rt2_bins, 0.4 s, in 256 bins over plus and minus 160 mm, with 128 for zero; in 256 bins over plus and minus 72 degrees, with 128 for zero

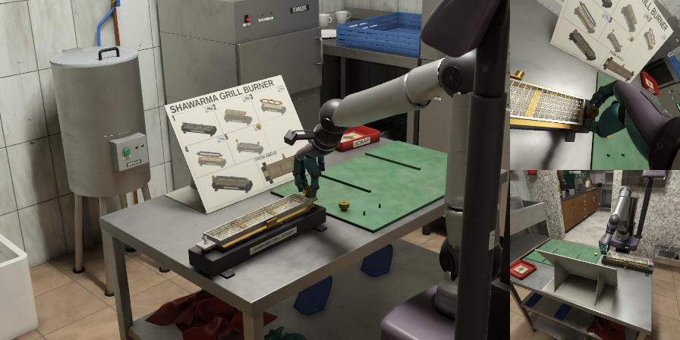R 536 5 90, -2 0 -100, 98 -20 -2, 31, tips 15 23 124, 23 70 126, 7 70 125, -10 40 66, -21 39 59. Base. Camera -673 1021 751, 76 -54 -36, -59 -80 -5

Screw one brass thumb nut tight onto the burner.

0 128 128 128 128 128 181 170 128 128 128 128 128 128 128 128 128 128 128 128 128 128 128 128 128 128
